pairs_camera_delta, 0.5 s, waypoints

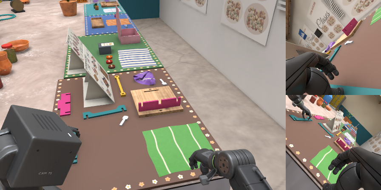R 175 245 783, -5 76 65, -36 -62 69, 26, tips 12 20 104, 20 59 105, 5 59 105, -8 34 55, -18 33 50. L -341 221 1227, 26 56 79, -47 78 -40, 24, tips 13 -21 104, 20 -57 105, 5 -58 105, -8 -34 56, -18 -33 50. Base. Camera 851, -2 -85 -52

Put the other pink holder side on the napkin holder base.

R: position x=-1 y=+0 z=+0 grip=+1 thumb thumb_x=+0 thumb_y=+0 thumb_z=+0 middle middle_x=+0 middle_y=+0 middle_z=+0 ring ring_x=+0 ring_y=+0 ring_z=-1 little little_x=+0 little_y=+0 little_z=+0 | L: position x=+6 y=+4 z=+0 grip=+2 thumb thumb_x=+0 thumb_y=+1 thumb_z=+1 index index_x=+0 index_y=+0 index_z=+0 middle middle_x=+0 middle_y=+0 middle_z=-1 ring ring_x=+0 ring_y=-1 ring_z=-1 little little_x=+0 little_y=+1 little_z=+0 | base forward=+0 left=+0 turn_left=+0.0
